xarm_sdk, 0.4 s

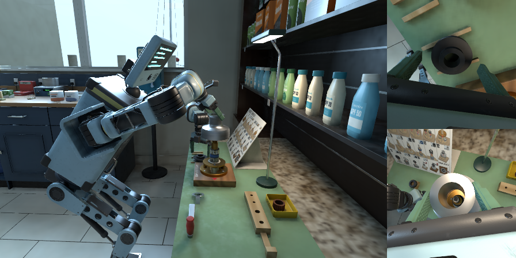R 550 -3 323, 56 33 -76, 50 -87 -1, 79. L 477 196 50, 0 -1 -100, 81 -58 0, 110. Base. Camera 480 -1055 559, -3 96 -28, 100 4 1
right.set_servo_cartesian([549.5, -3.1, 323.2, -179.2, -40.4, 29.4])
right.set_gripper_position(609)
left.set_servo_cartesian([476.8, 196.2, 49.9, 179.9, 0.4, 54.5])
left.set_gripper_position(849)
base.move(0.0, 0.0, 0.0)

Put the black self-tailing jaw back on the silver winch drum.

right.set_servo_cartesian([549.6, -3.9, 263.2, -178.6, -40.6, 29.1])
right.set_gripper_position(533)
left.set_servo_cartesian([477.2, 196.5, 23.5, 179.8, 0.1, 54.4])
left.set_gripper_position(562)
base.move(0.1, 0.0, 0.0)
